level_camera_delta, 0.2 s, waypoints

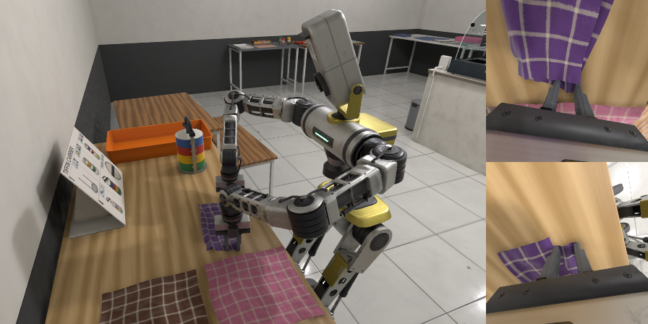R -55 746 1025, -1 100 -1, 99 1 12, 27. L -38 747 781, 0 100 0, 99 0 11, 27. Base. Camera 760, 0 48 88, 100 0 0

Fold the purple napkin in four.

R501502501501500499494 L500501500500499500495 B500500500
